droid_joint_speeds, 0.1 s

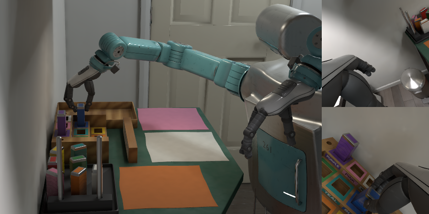R joints 126 82 -95 99 73 -72 36, 567 -498 912, -1 -1 -100, 95 -30 -1, 19, tips 16 29 124, 22 63 125, 5 63 125. L joints 148 61 -80 134 100 -98 73, 417 222 1044, 0 0 -100, -100 0 0, 96, tips 15 12 123, 21 -106 124, 4 -106 125. Torso joints 133. Base. Camera 1034 893 1416, -45 -83 -32, -88 47 4

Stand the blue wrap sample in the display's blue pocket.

[-0.01, 0.01, 0.00, 0.02, -0.01, 0.01, 0.01, 0.96, 0.000, 0.000, 0.000, 0.000, 0.000, 0.000, 0.000, 0.000, 0.000, 0.00, 0.00, 0.00, 0.00, 0.00, 0.00, 0.00, 0.00, 0.000, 0.000, 0.000, 0.000, 0.000, 0.000, 0.000, 0.000, 0.000, 0.000, 0.000, 0.000, 0.00]
